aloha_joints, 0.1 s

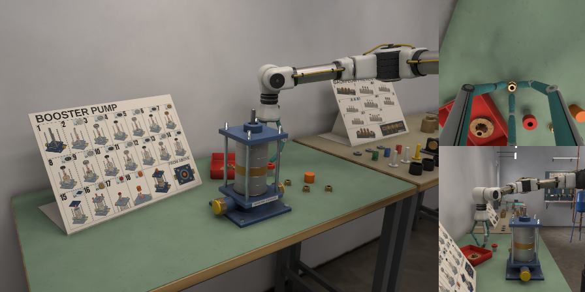R joints 88 18 -95 74 86 -82 -118, 692 -54 24, 0 0 -100, -100 9 0, 27, tips 0 -20 199, 17 10 199, -18 10 200. Torso joints 318. Camera -149 811 458, 75 -58 -31, -61 -79 1
[1.537, 0.316, -1.661, 1.297, 1.510, -1.433, -2.067, 0.16, 0.000, -0.020, 0.199, 0.017, 0.010, 0.199, -0.018, 0.010, 0.200, 0.318]

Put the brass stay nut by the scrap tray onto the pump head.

[1.521, 0.313, -1.665, 1.290, 1.498, -1.420, -2.069, 0.16, 0.000, -0.020, 0.199, 0.017, 0.010, 0.199, -0.018, 0.010, 0.199, 0.318]
